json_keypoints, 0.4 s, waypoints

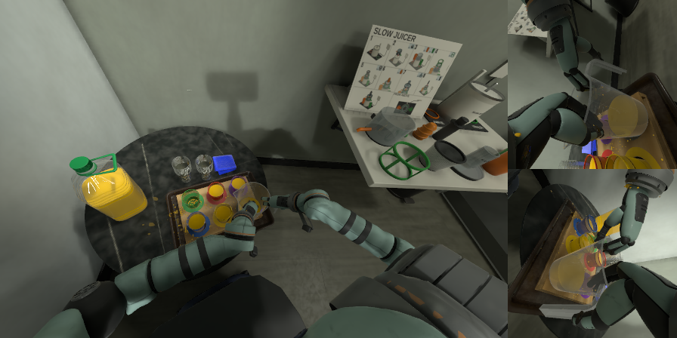R 385 -313 562, 29 -23 -93, 57 82 -2, 45, tips 13 10 105, 18 67 106, 4 68 106. L 399 -195 566, 34 7 -94, -46 88 -10, 0, tips 13 -36 104, 18 -45 105, 4 -46 104. Base. Head -29 39. Camera 242 -42 1172, 42 -37 -83, -45 -88 16
{"right": {"points": [349.5, -285.7, 674.0, 366.2, -339.4, 563.2, 402.9, -286.1, 561.8], "thumb": [12.7, 10.4, 104.7], "index": [18.4, 67.0, 105.8], "middle": [3.7, 68.4, 105.6]}, "left": {"points": [358.3, -203.7, 678.5, 394.9, -186.1, 565.1, 404.0, -203.8, 567.1], "thumb": [13.4, -35.5, 104.1], "index": [17.8, -45.2, 105.1], "middle": [4.0, -45.8, 104.3]}, "base": [0.0, 0.0, 0.000], "head": [-0.498, 0.680]}

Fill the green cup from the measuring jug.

{"right": {"points": [350.9, -286.1, 673.6, 371.4, -333.6, 562.5, 399.9, -292.3, 561.4], "thumb": [15.5, 45.7, 94.6], "index": [17.4, 43.5, 100.3], "middle": [3.6, 54.2, 102.3]}, "left": {"points": [358.3, -203.9, 718.5, 394.6, -185.6, 605.1, 404.3, -204.3, 607.1], "thumb": [13.4, -34.5, 104.1], "index": [16.9, -46.8, 105.4], "middle": [4.0, -46.7, 104.2]}, "head": [-0.495, 0.681]}
